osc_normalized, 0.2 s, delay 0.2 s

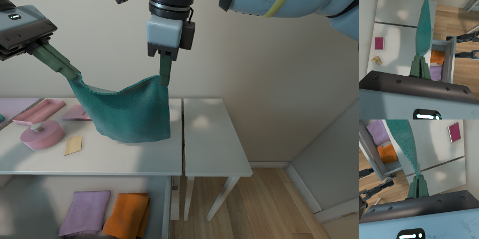R 510 33 1111, 16 14 -98, 98 -9 15, 3. L 515 246 1121, 4 -53 -84, -99 9 -10, 3. Base. Head 0 42. Camera 221 0 1244, 74 0 -67, 0 -100 0

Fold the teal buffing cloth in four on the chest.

[0.000, 0.005, 0.010, -0.027, 0.015, 0.025, 1.00, -0.009, 0.016, -0.010, -0.023, 0.014, 0.037, 1.00, 0.000, 0.000, 0.000, 0.000, 0.000]
